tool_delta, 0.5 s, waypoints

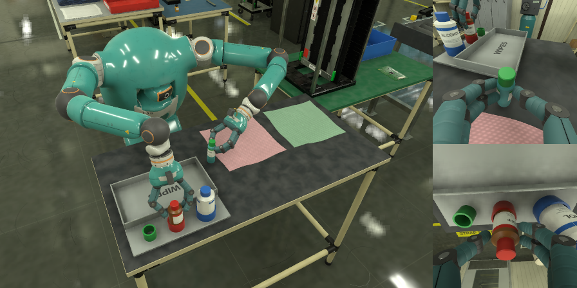R -110 709 541, 16 94 -29, 89 -1 45, 42, tips 0 -30 145, 12 29 147, -12 29 147. L 2 735 835, -66 47 -59, -67 1 74, 18, tips 0 19 145, 12 -18 146, -12 -14 146. Base. Camera 798, 1 66 76, 100 -1 0

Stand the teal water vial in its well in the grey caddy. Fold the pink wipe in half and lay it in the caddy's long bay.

R504496470500500500537t500480500i500519500m500520500 L536501497504500498485t500484494i500517492m500511496
